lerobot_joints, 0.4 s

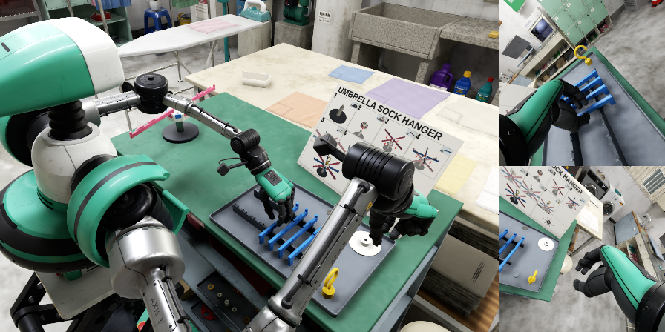R joints 113 114 -69 113 92 -87 9, 333 -527 1132, 0 0 -100, 99 -17 0, 17, tips 15 31 125, 24 63 126, 6 63 126, -10 40 66, -21 39 60. L joints 96 3 -98 86 95 -38 -9, 400 -236 909, 1 -12 -99, -2 99 -12, 15, tips 15 -32 124, 23 -62 125, 6 -62 125, -10 -40 65, -21 -39 59. Torso joints 237. Base. Camera -106 -647 1578, 56 57 -61, 71 -70 0
{"right_j1.pos": 112.6, "right_j2.pos": 113.6, "right_j3.pos": -69.4, "right_j4.pos": 113.1, "right_j5.pos": 92.3, "right_j6.pos": -87.4, "right_j7.pos": 8.8, "right_grip.pos": 18, "right_thumb_x.pos": 15.0, "right_thumb_y.pos": 30.8, "right_thumb_z.pos": 124.6, "right_index_x.pos": 23.8, "right_index_y.pos": 63.0, "right_index_z.pos": 125.6, "right_middle_x.pos": 6.3, "right_middle_y.pos": 63.5, "right_middle_z.pos": 125.6, "right_ring_x.pos": -9.8, "right_ring_y.pos": 40.3, "right_ring_z.pos": 66.1, "right_little_x.pos": -21.0, "right_little_y.pos": 38.6, "right_little_z.pos": 59.9, "left_j1.pos": 95.8, "left_j2.pos": 3.4, "left_j3.pos": -98.5, "left_j4.pos": 86.0, "left_j5.pos": 94.9, "left_j6.pos": -37.8, "left_j7.pos": -9.2, "left_grip.pos": 15, "left_thumb_x.pos": 15.2, "left_thumb_y.pos": -32.2, "left_thumb_z.pos": 123.6, "left_index_x.pos": 23.5, "left_index_y.pos": -62.2, "left_index_z.pos": 125.1, "left_middle_x.pos": 6.1, "left_middle_y.pos": -62.0, "left_middle_z.pos": 124.7, "left_ring_x.pos": -9.9, "left_ring_y.pos": -39.9, "left_ring_z.pos": 65.5, "left_little_x.pos": -21.2, "left_little_y.pos": -39.3, "left_little_z.pos": 59.2, "t1.pos": 237.0, "forward.pos": 0.0, "left.pos": 0.0, "turn_left.pos": 0.0}

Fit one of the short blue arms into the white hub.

{"right_j1.pos": 112.7, "right_j2.pos": 113.5, "right_j3.pos": -69.2, "right_j4.pos": 113.0, "right_j5.pos": 92.3, "right_j6.pos": -87.6, "right_j7.pos": 8.8, "right_grip.pos": 18, "right_thumb_x.pos": 15.1, "right_thumb_y.pos": 30.6, "right_thumb_z.pos": 124.7, "right_index_x.pos": 23.8, "right_index_y.pos": 63.0, "right_index_z.pos": 125.6, "right_middle_x.pos": 6.3, "right_middle_y.pos": 63.5, "right_middle_z.pos": 125.6, "right_ring_x.pos": -9.9, "right_ring_y.pos": 40.3, "right_ring_z.pos": 66.1, "right_little_x.pos": -20.8, "right_little_y.pos": 38.6, "right_little_z.pos": 60.0, "left_j1.pos": 95.6, "left_j2.pos": 3.0, "left_j3.pos": -100.3, "left_j4.pos": 85.5, "left_j5.pos": 95.0, "left_j6.pos": -35.8, "left_j7.pos": -9.4, "left_grip.pos": 13, "left_thumb_x.pos": 15.3, "left_thumb_y.pos": -34.6, "left_thumb_z.pos": 123.1, "left_index_x.pos": 22.7, "left_index_y.pos": -60.5, "left_index_z.pos": 124.5, "left_middle_x.pos": 6.6, "left_middle_y.pos": -59.9, "left_middle_z.pos": 124.3, "left_ring_x.pos": -9.9, "left_ring_y.pos": -40.9, "left_ring_z.pos": 64.6, "left_little_x.pos": -20.8, "left_little_y.pos": -39.3, "left_little_z.pos": 58.4, "t1.pos": 236.0, "forward.pos": 0.0, "left.pos": -0.1, "turn_left.pos": 0.0}
